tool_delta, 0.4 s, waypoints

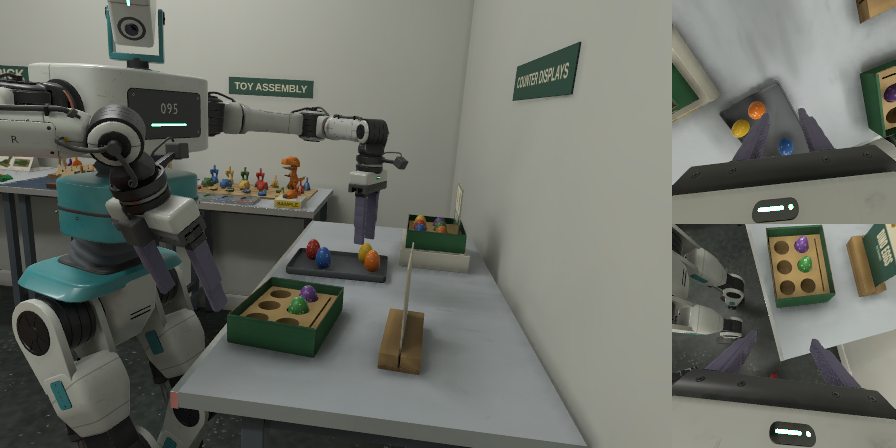R -204 278 663, 22 91 37, 87 0 -50, 100. L 89 305 1136, 0 100 0, -47 -1 -88, 54. Base. Camera 1200, 1 24 97, 100 -5 0

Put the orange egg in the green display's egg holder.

R500500500 L499434518501501503500
